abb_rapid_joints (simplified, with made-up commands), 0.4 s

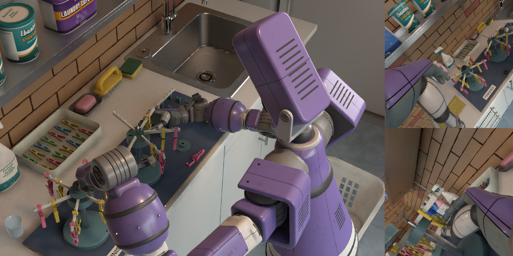R joints 41 26 -23 55 135 -60 -14, 543 -125 133, -13 99 7, 99 12 5, 7, tips 15 36 125, 24 59 125, 7 57 125, -10 43 56. L joints 91 82 -29 101 102 -105 1, 329 399 449, 0 0 -100, -92 39 0, 90, tips 15 6 124, 23 -99 125, 6 -99 125, -10 -40 66. Torso joints 533. Base. Camera -263 1072 1477, 35 -65 -68, -88 -48 1
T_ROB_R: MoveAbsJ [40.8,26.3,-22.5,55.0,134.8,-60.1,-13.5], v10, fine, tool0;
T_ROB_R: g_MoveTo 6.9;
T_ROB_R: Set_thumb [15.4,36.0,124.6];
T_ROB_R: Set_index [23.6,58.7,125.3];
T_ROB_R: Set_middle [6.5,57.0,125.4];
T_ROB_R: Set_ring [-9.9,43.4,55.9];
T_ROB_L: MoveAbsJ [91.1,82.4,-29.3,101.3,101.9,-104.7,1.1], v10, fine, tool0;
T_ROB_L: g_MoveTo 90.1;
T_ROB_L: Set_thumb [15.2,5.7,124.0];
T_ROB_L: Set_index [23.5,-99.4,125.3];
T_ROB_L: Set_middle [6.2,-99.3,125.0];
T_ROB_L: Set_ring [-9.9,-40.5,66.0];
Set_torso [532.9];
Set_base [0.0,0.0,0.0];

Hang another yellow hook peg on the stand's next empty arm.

T_ROB_R: MoveAbsJ [41.0,26.1,-22.5,54.2,134.7,-60.4,-13.9], v10, fine, tool0;
T_ROB_R: g_MoveTo 7.8;
T_ROB_R: Set_thumb [15.4,34.9,124.6];
T_ROB_R: Set_index [23.5,59.8,125.4];
T_ROB_R: Set_middle [6.6,58.0,125.5];
T_ROB_R: Set_ring [-9.9,43.5,56.0];
T_ROB_L: g_MoveTo 90.2;
T_ROB_L: Set_thumb [15.2,5.6,124.0];
T_ROB_L: Set_index [23.5,-99.0,125.7];
T_ROB_L: Set_middle [6.1,-99.6,125.7];
T_ROB_L: Set_ring [-9.8,-40.6,66.3];
Set_base [0.1,-0.1,0.0];
